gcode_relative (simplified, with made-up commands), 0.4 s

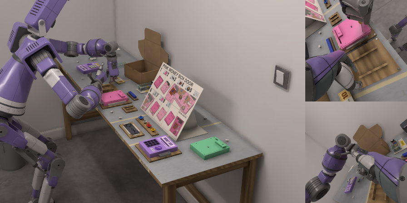R 415 15 159, -15 99 -3, 98 15 9, 0, tips 66 95 80, 23 44 58, 6 42 51, -12 42 48. L 530 81 68, -5 57 -82, -8 82 57, 18, tips 15 -24 124, 15 -70 125, 7 -43 74, -10 -40 66. Base. Camera -325 -2287 1122, 40 81 -44, 90 -44 0

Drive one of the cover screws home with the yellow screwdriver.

T1 G91 G1 X25.2 Y0.2 Z0.1 A0.0 B0.2 C-20.1 S0.0
T2 G91 G1 X0.0 Y0.0 Z0.0 A0.0 B0.0 C0.0 S18.0
